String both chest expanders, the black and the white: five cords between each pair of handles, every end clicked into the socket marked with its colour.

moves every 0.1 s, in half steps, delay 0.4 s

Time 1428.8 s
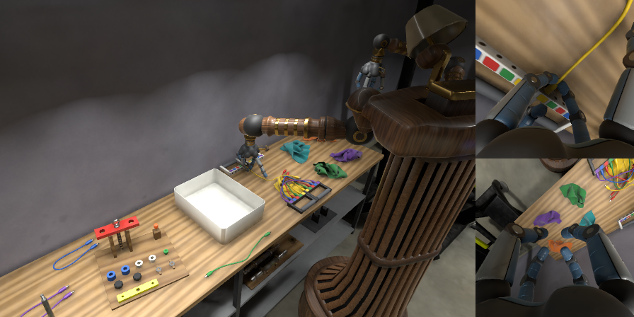C532 R694654695499600500422500562044t500468678i531500679m500531678r468500679e795607680 L530782675501600499570499429163t500648655i511508678m500466632r488509679e528660584

L488496514
L486496512
L485496510
hold
hold
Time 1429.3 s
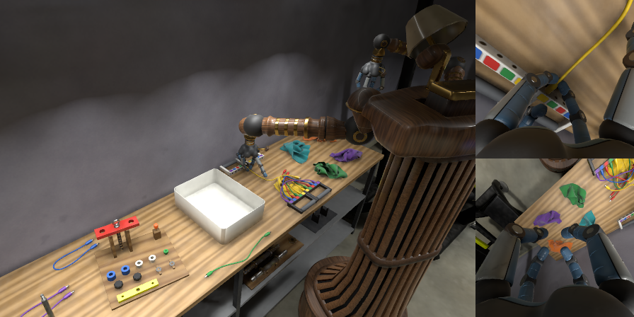C532 R694654695499600500422500562044t500468678i531500679m500531678r468500679e795607680 L530782675501600499570499428163t500648655i511509678m500466632r488510678e528660584

hold
hold
L487496508
L485498508
L485498510
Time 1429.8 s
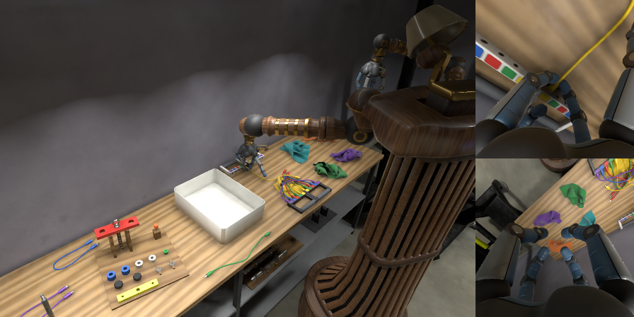C532 R694654695499600500422500562044t500468678i531500679m500531678r468500679e795608680 L530782676501600499570498429163t500648655i511510678m500466632r488512678e528661584

L488496512
L486498512
L483498511
L485498508503500504500
L487498510e504494516
Le504496516
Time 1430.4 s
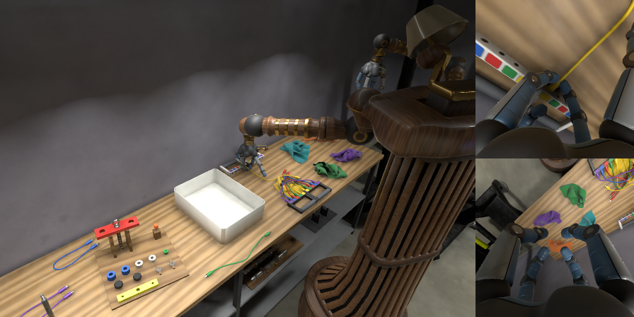C532 R694654695499600500422500562044t500468678i531500679m500531678r468500679e795608680 L529782676501600499570498428163t500648655i511511678m500466632r488513678e528661585

hold
hold
hold
hold
L496496501
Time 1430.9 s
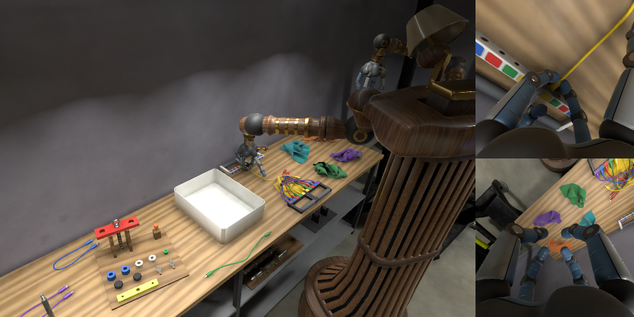C532 R694654695499600500422500562044t500468678i531500679m500531678r468500679e795607680 L529782676501600499570499428163t500648655i512512678m500466632r487514678e528660586

L505496491
L512496486
L516496485
L511496490
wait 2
L504496497
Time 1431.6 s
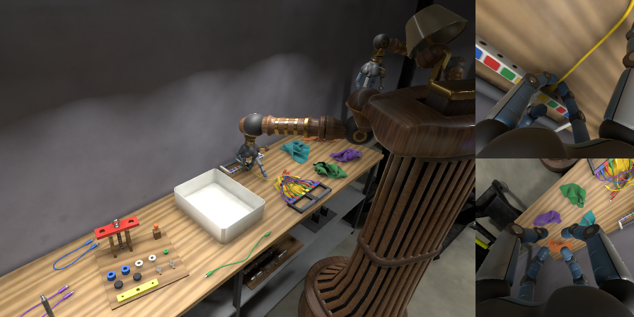C532 R694655695499600500422500562044t500468678i531500679m500531678r468500679e795607680 L530782675500600500570500428163t500648655i512504679m500466632r488505679e527659584

Lr517501490
Li506500500r497500500
Li508500501r494500500
Li508500501r492500501
Li507500501
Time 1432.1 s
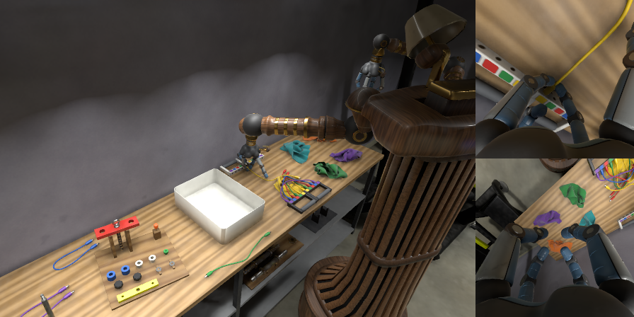C532 R694654695499600500422500562044t500468678i531500679m500531678r468500679e795607680 L532781674500600500570500428163t500648655i512499679m500466632r488501679e527659582

Li501501500r499500500
Li498501499
Lr502499499
hold
hold
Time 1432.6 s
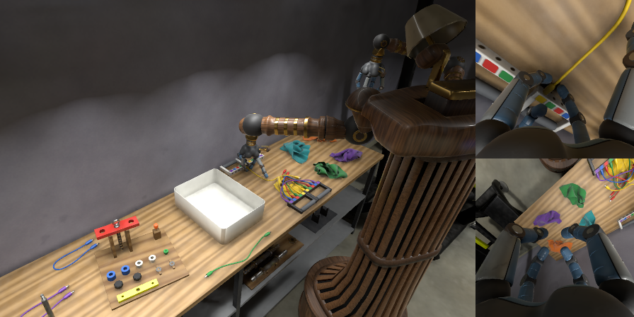C532 R694654695499600500422500562044t500468678i531500679m500531678r468500679e795607679 L532781673500600500570500428163t500648655i520499679m500466632r480501680e527659582

Lr501500500
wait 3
L505498495
L509498491
L509496491
L509496493
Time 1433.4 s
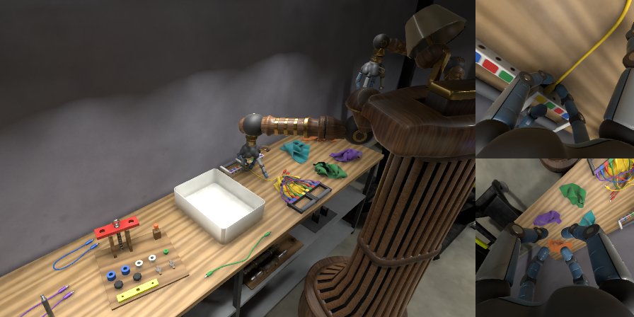C532 R694654695499600500422500562044t500468678i531500679m500531678r468500679e795607679 L532781673500600500570500428163t500648655i518500679m500466632r483500679e527659582

hold
L503498495
hold
hold
hold
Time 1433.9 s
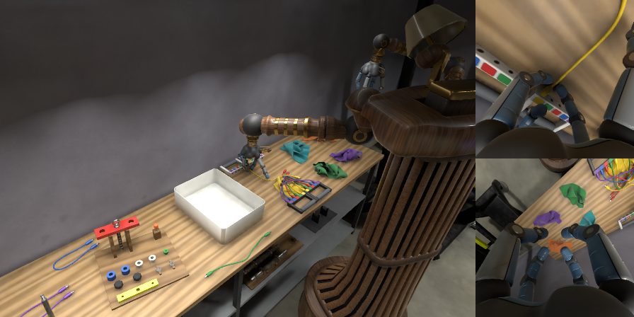C532 R694654695499600500422500562044t500468678i531500679m500531678r468500679e795607679 L533781672500600500570500428163t500648655i518500679m500466632r483500679e526658581

hold
hold
L504486499
L506472499500502500500e499482506
L518458495500516500500e499472504
